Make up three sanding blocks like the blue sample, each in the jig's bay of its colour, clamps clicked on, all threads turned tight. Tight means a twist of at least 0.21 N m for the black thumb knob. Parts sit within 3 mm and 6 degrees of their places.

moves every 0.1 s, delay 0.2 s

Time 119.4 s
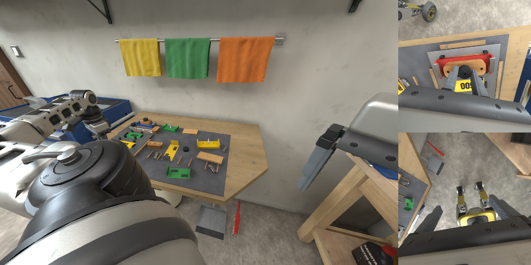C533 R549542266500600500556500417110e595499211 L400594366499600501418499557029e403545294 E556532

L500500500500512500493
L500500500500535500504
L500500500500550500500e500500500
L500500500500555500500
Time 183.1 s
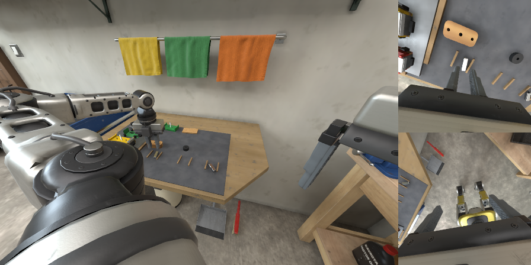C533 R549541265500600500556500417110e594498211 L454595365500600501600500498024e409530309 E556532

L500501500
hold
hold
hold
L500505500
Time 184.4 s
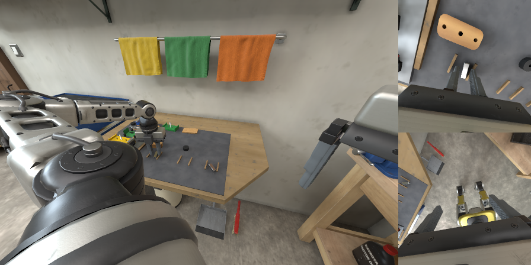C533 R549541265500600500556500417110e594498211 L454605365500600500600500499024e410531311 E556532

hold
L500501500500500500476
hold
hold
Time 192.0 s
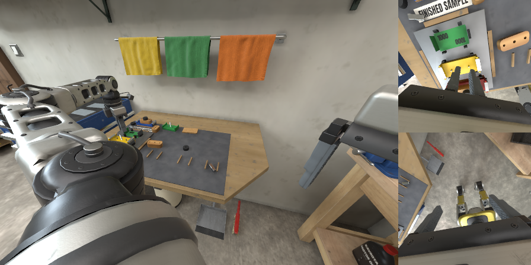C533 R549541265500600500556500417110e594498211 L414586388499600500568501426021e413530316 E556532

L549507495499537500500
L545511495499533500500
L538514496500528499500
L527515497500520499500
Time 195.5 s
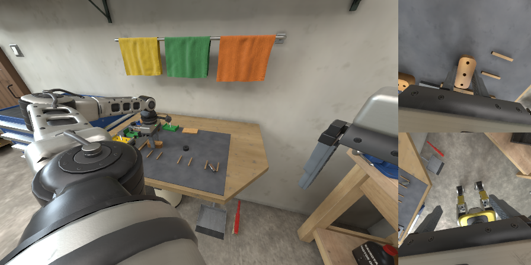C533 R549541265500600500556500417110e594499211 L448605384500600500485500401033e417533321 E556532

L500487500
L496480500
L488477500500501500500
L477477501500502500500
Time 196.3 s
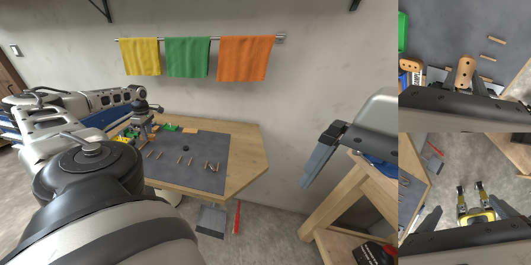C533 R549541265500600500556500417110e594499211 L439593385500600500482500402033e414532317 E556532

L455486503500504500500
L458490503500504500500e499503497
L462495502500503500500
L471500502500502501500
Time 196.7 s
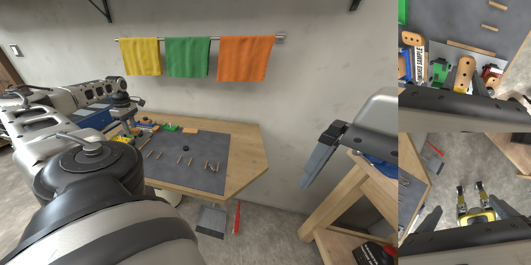C533 R549541265500600500556500417110e594499211 L420585386501600500476500403033e412530314 E556532

L482505501
L491507501500501501500
L497506501
L500504500
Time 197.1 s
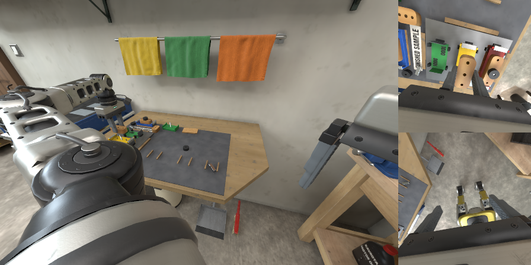C533 R549541265500600500556500417110e594498211 L407585386500600500473500404033e413531315 E556532

L500502500
hold
hold
hold
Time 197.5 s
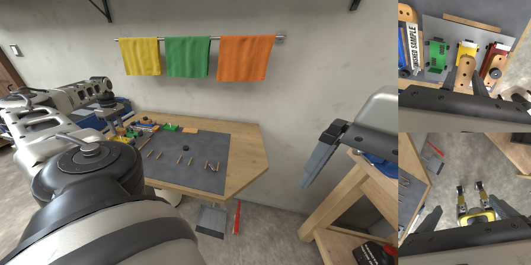C533 R549541265500600500556500417110e594498211 L406587387500600500473499404033e413532315 E556532

hold
L500501500
L500503500501500500500
L500505500501499500500
L499505500
L500506500
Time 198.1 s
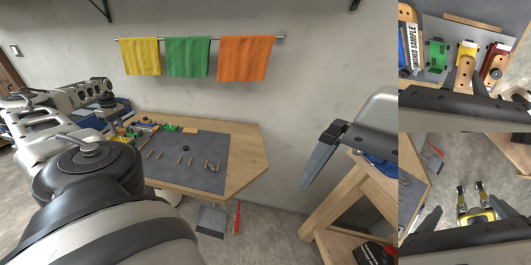C533 R549541265500600500556500417110e594498211 L406588387500600500473500404033e412532314 E556532

L500506500
L500505500
L500505500
L500506500
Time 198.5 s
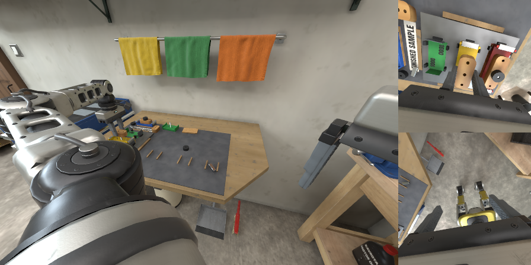C533 R549541265500600500556500417110e594498211 L406590387500600500474500404033e412533314 E556532

L500506500
L500506500
L500505500
L500505500
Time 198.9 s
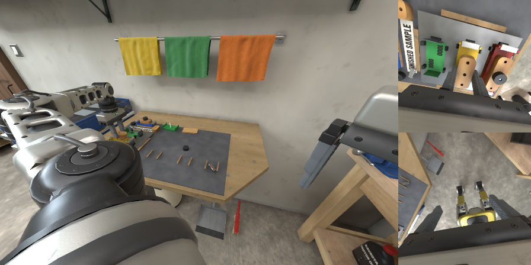C533 R549541265500600500556500417110e594498211 L406592387500600500474500404033e412533315 E556532

L500505500
L500506500
L500506500
L500505500
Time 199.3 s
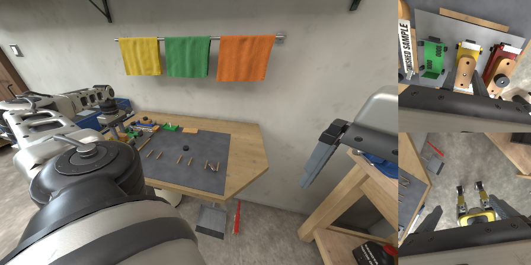C533 R549541265500600500556500417110e594498211 L406595387500600500474500404033e412534315 E556532

L500505500
L500504500
L500502500
L500500500
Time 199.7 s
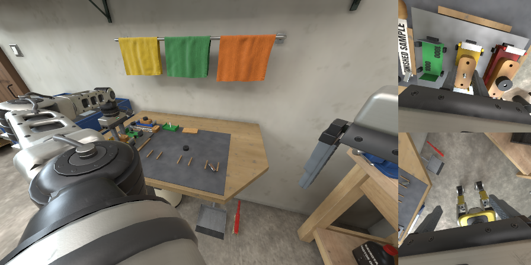C533 R549541265500600500556500417110e594498211 L406597387500600500474500404033e413534315 E556532

hold
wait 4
L500500500500500500511
hold
hold
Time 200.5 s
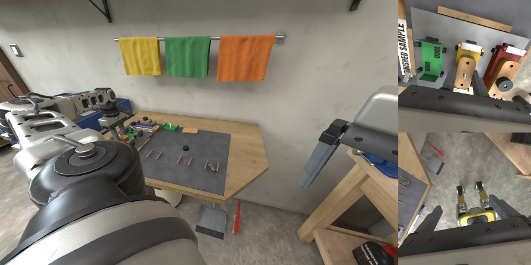C533 R549541265500600500556500417110e594498211 L406597387500600500474500404033e413534315 E556532

hold
L500498500
L500492500
L500485500
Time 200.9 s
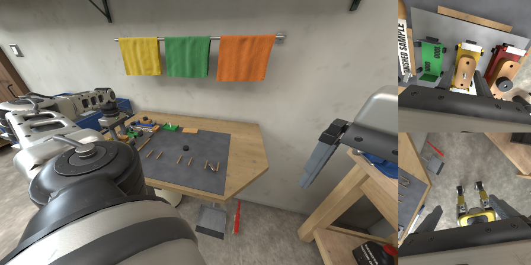C533 R549541265500600500556500417110e594498211 L406597387500600500474500404044e413534315 E556532

L500479500
L504479500500498500500
L512483498500491500500
L524488497500482500500
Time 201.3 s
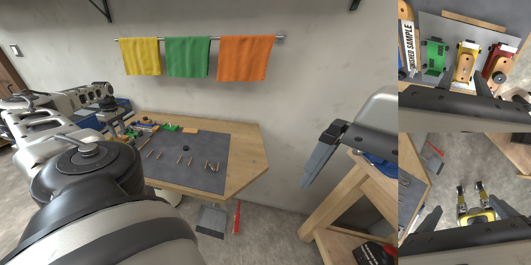C533 R549541265500600500556500417110e594498211 L406589387500600501475501403044e412532314 E556532

L538493496500473500500
L547497495499466500500
L551499494499463500500
L552501494500462500500
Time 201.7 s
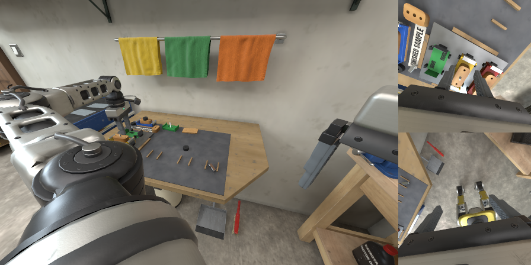C533 R549541265500600500556500417110e594498211 L421586385499600500512500401044e412530313 E556532

L551503494500461500500
L551504494500461499500
L552505494500462499500e510505515
L552505494500462499500
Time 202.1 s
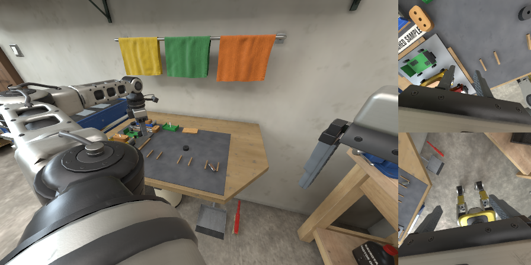C533 R549541265500600500556500417110e594498211 L444587382499600500564501423044e414530317 E556532

L551506494500461499500
L551508494499461500500
L551509494499462500500
L548510495500464500500
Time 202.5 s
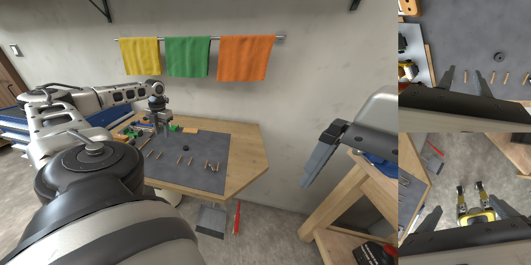C533 R549541265500600500556500417110e594498211 L464589380500600500593500463044e418531322 E556532

L542511495501468499500
L533512496500474499500
L522512498500483500500
L513510499500491500500
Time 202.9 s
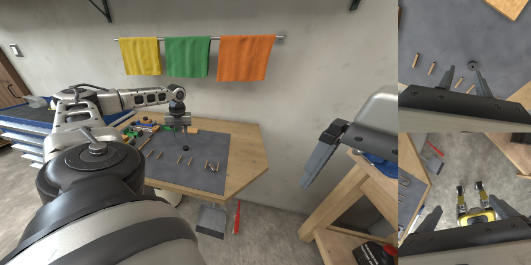C533 R549541265500600500556500417110e594498211 L485594377500600500599500516044e429534332 E556532

L505507499500496500500
L500504500
hold
L500501500
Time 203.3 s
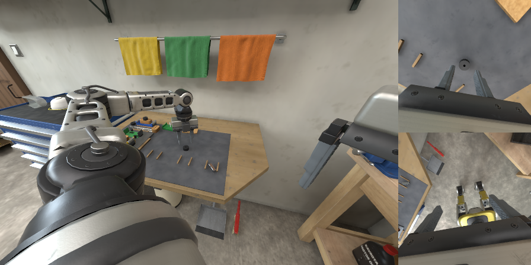C533 R549541265500600500556500417110e594498211 L488597377500600500597500525044e431534334 E556532

hold
L500500500
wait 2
L499505501
L499511502
L499515502
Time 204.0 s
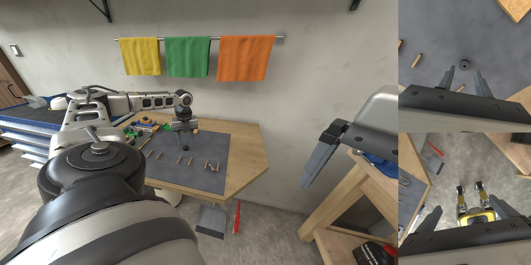C533 R549541265500600500556500417110e594498211 L488598377500600500597500525044e431534334 E556532

L500515501
L500513500501500499500
L500510500
L500507500
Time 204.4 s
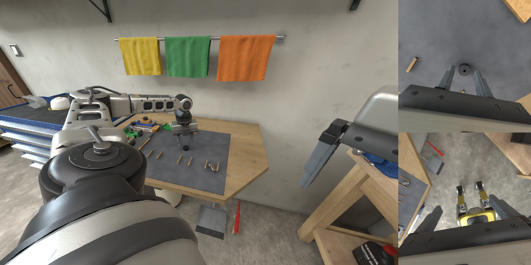C533 R549541265500600500556500417110e594498211 L488604378500600500597500525044e432535335 E556532

L500504500
hold
hold
hold
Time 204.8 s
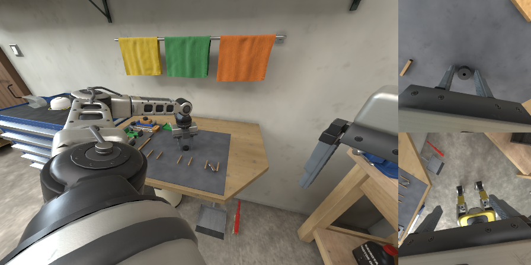C533 R549541265500600500556500417110e594498211 L488607378501600500597499525044e432535335 E556532

L501500500500500500479
hold
hold
hold
L500496500
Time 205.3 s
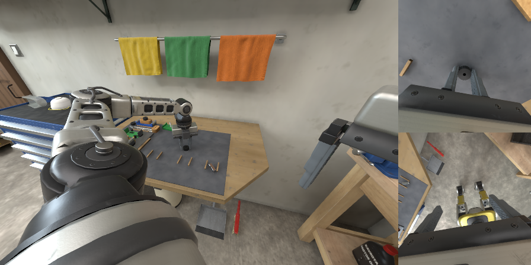C533 R549541265500600500556500417110e594498211 L488607378501600500597499525028e432535335 E556532

L500490500500500500494
L495485500500496500500
L486483501500488500500
L474482503500478500500
